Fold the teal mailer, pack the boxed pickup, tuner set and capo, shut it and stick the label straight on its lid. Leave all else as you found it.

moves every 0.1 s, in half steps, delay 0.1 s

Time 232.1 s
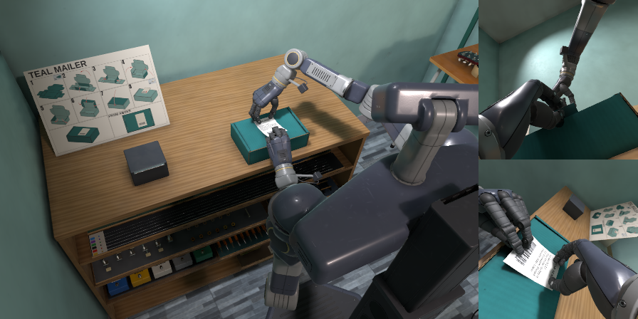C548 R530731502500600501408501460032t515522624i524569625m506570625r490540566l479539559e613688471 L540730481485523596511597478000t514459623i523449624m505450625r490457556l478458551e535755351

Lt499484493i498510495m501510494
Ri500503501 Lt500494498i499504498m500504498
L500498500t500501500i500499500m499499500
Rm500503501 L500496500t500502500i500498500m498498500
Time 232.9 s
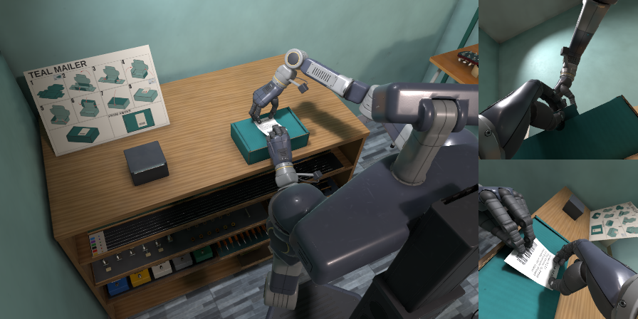C548 R530731502500600501408500460032t515523624i523570625m506570625r490540566l479539559e614689471 L540729482485523596511597478002t514463623i523446624m504446625r490457556l478458551e534755352

Ri501504501 L498492502t501511501i501493501m502493500r500500505l500501504
Ri501504500m501503501 Lt502508501r500500503l500501503
Lr500500502l500500502
Lr500500502
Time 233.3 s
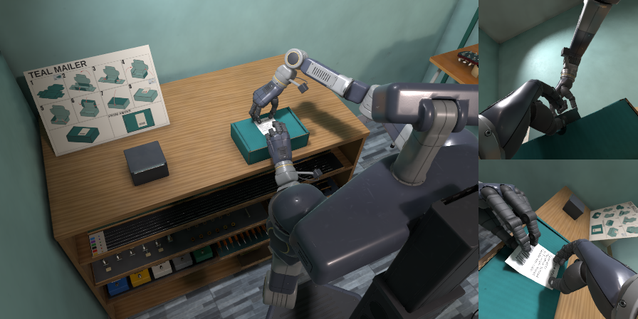C548 R530731502500600501408501460032t515524625i524570626m506571625r490540566l479539559e613688471 L540727482485523596511597478023t514475624i524437625m506436625r490459562l478460555e534755352

Lt502501501r500500502l501500502
Rt500499500 Lr500500502
L503500492t501500500l500500502
Rm500503502 L507500483t501500500r500501501
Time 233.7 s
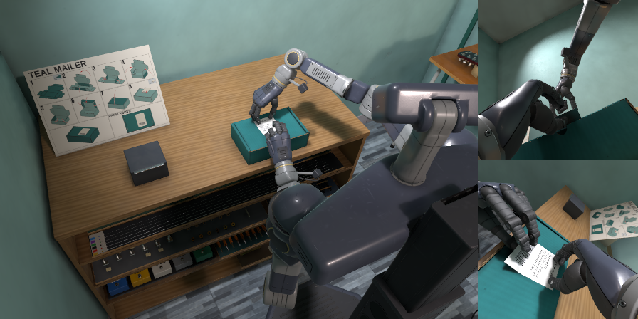C548 R530731502501600501408501460033t515523625i524572625m507571625r490540566l479539559e613688471 L540727482485523596511597478024t515475625i524436625m506436625r490459564l479461558e534755352

Rt499500500i500501501m500503502 L511500477t501498500r500501501
L512500471t501497499r500501501
Rt498500499i499500500 L513498467t502497499l501501501
Ri499500500 L513498466
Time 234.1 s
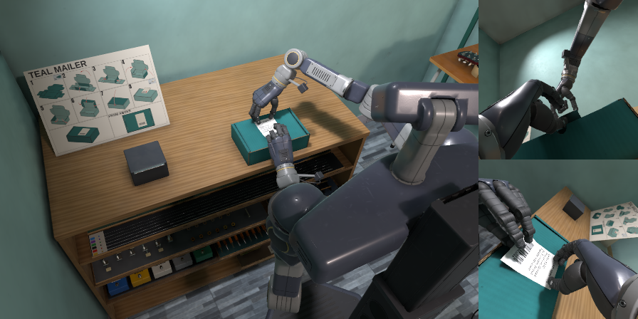C548 R529731502500600500408500460034t516523625i525572626m507571625r490540566l479539559e614688471 L541727479484523596511597478025t514476625i524436625m506436625r490460565l478460559e537755349

Rm499503501 L512498459t503495499
Rt497500500i499500500 L509502455
Rt499500500 L497514463494502497500t504494498
L487526478488504496500t504494498e508492471
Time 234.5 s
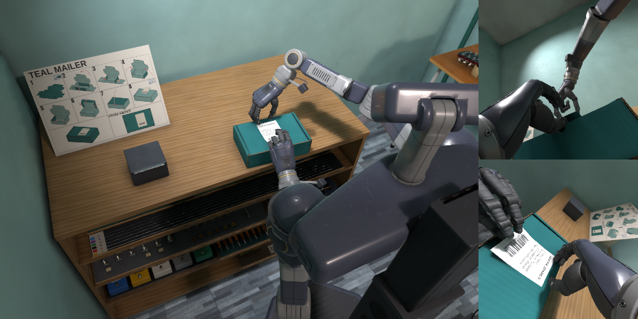C548 R529731501499600500409499460033t514523624i524571625m506570625r490540566l479539559e614689471 L542728472484523596511597478024t513475625i524436625m506436625r490460566l479461560e542753341

Rt501500501 L480530495486502496500e494496487
Rt501501500i500499500m500500501 L479532505486502496500t499504501e490500499
Rt502506499i500497499m500497499r500500498l500500498 L483524508t496510503
Rt501505499r500500497 Lt492516505
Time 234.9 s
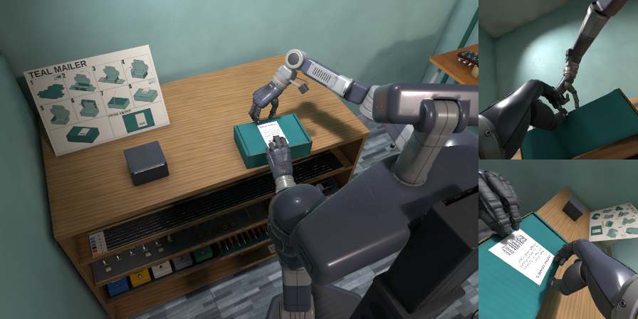C548 R530731502499600500408499460033t514524624i524572625m506571625r490540566l479539559e613689471 L540733469488531594513595470007t523458620i524436625m506436625r490460566l479461560e543752337

Ri500497500l501500497 L491514507t489521505
Rt501503500r500500497 Lt487524505
Rt501497501i500500501m500502501r500500502l500500502 L491514507t486527505
R502510502r500500502 L491502505t484530505
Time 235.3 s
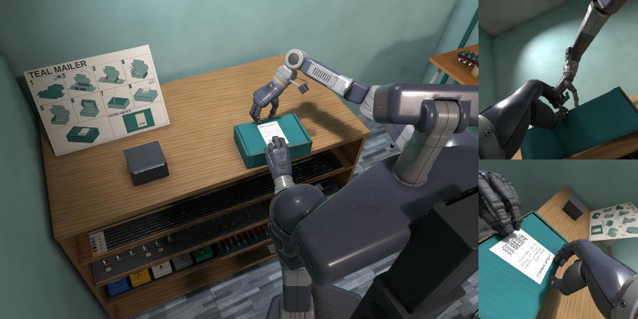C548 R530731502500600501408500460029t514525624i524571625m506568624r491540562l479539556e613689471 L539733469488532594514594470006t523458620i524436625m506436625r490460566l479461560e543752337

R502504502t502496501l500500502 L491488505t483530505e495502503
R502498502r500500502l500500501 L496482499t484528503e498500502
R500492500t501497501 L497480492t485524501
R500490498 L506488475t487519499
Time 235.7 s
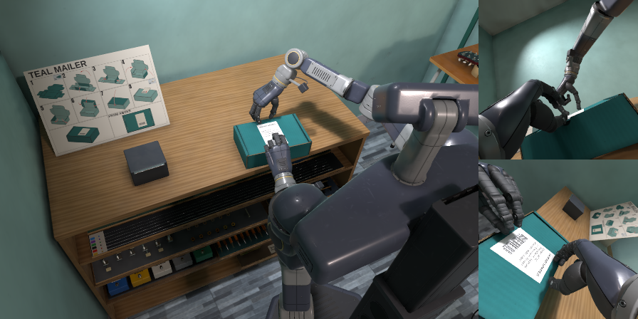C548 R530731502500600500408500460033t516523624i524571626m506570625r491540565l479539559e613688471 L539729469488533594514594469020t516471625i524436625m506436625r490460566l479461560e543752337

Rt499500500 L516498460t491515499
Rt499502499 L519512464500506502500t495511500
L517524480500512502500t501501500e468496481
L514532498500514500500t509486501e456502498
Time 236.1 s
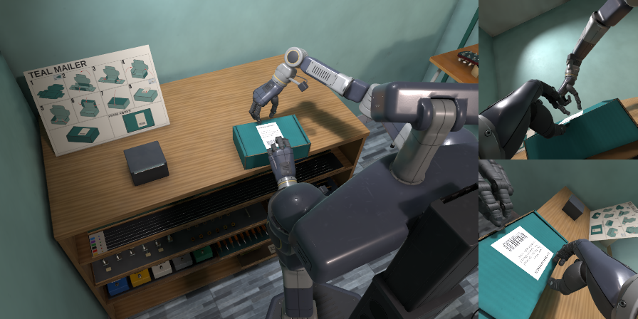C548 R530730502501600501408501460034t515522625i524571626m506570625r491540566l479539559e613688471 L542729463489533594513594468037t504489624i524436625m506436625r490460566l479461560e543750330

L509530507500514500500t509483500e458504508
L502518512t507487500e473506516
L497506518500502500500
L495500521
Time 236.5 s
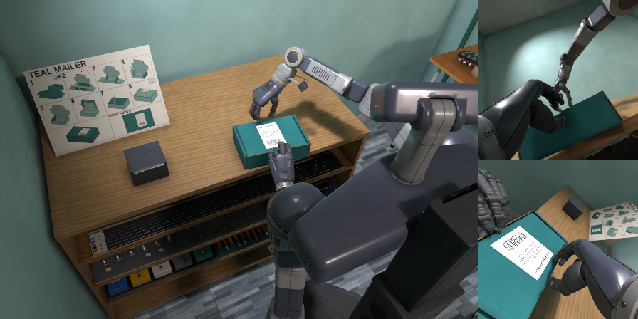C548 R530730502501600501408501460033t515523624i524571626m506570625r491540566l479539559e614688471 L544735464498533594510594467022t514473625i524436625m506436625r490460566l479461560e535751331

L493500523
L493500523t500498499
L493500523
L496500516
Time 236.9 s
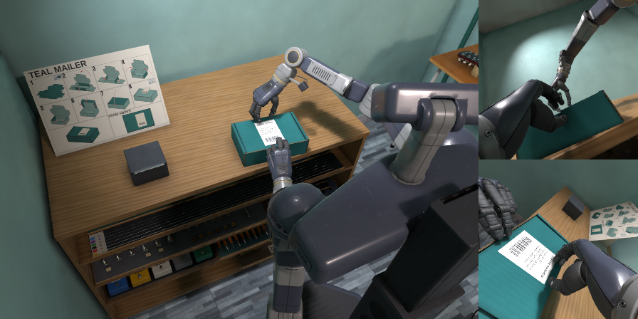C548 R530730502501600501408501460033t515523624i524571626m506570625r491540566l479539559e614688471 L543735469498533594510594467021t515472625i524436625m506436625r490460566l479461560e535752336

L499498504
hold
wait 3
R501498496
L500502498
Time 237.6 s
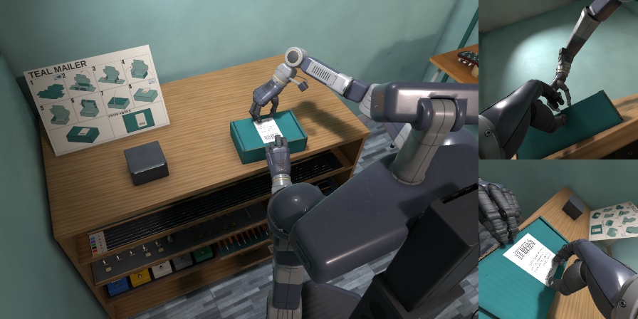C548 R530730502501600501408501460033t515523624i524571626m506570625r491540566l479539559e614688471 L542735471498533594510594467019t515470624i524436625m506436625r490460566l479461560e535753338

hold
hold
hold
R501506494500506500500t500498500i500502500m500503500
R501512492500512500500
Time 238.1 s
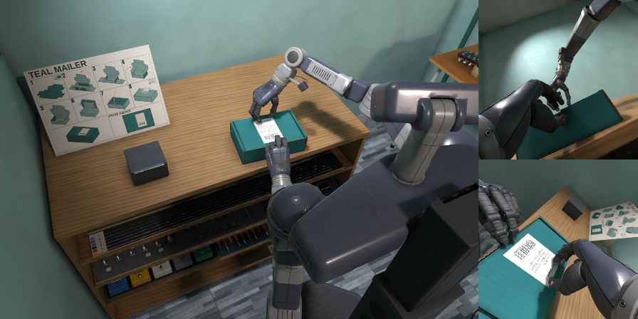C548 R530730502501600501408501460033t515523624i524571626m506570625r491540566l479539559e614688471 L542735471498533594510594467019t515470624i524436625m506436625r490460566l479461560e535753338

R501514492500514500500 L502498498
R501514490500514500500
R505514482
R508516475498504498500i500502500
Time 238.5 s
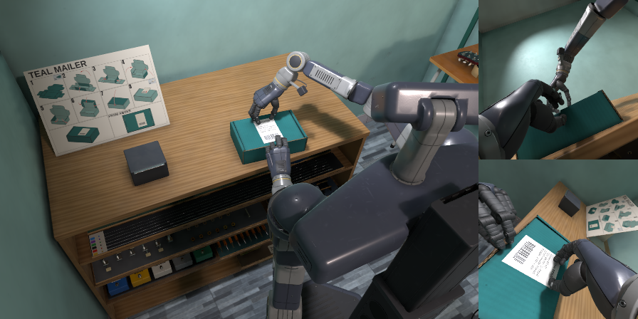C548 R530731501500600501405500470036t514521624i523571625m506572625r491540566l479539559e618690472 L542735471498533594510594467019t515470624i524436625m506436625r490460566l479461560e535753338

R511516469i501503500m501501501
R511516463t503500501e524512501
R514516462t504499501m501502501e528512500
R514514462t505499501e526512500
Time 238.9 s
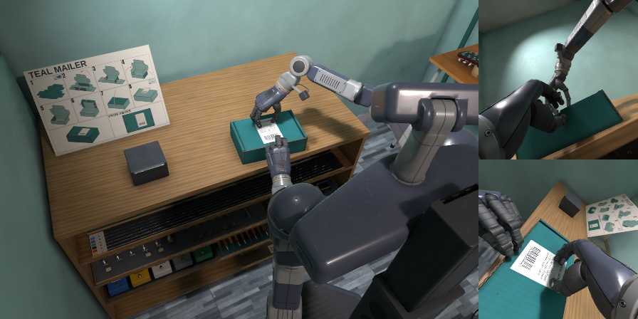C548 R531731497500600501404500472036t512521624i524573625m506572625r491540566l479539559e623692472 L542735471498533594510594467019t515470624i524436625m506436625r490460566l479461560e535753338

R514514462i500501501m501503502e524510499
R512514459
R512514459i500499500 Lt500501500
R514514460t505500501m501503502
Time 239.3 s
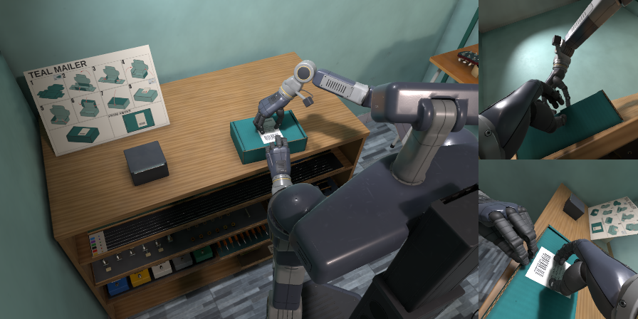C548 R534732488500600501404501472037t514521624i524574626m506572625r491540566l479539559e629693472 L542735471498533594510594467019t515470624i524436625m506436625r490460566l479461560e535753338

R514514460i500499500
R513512464t500500499
R510512475498498498500t498500499m500504502
Rm500504502
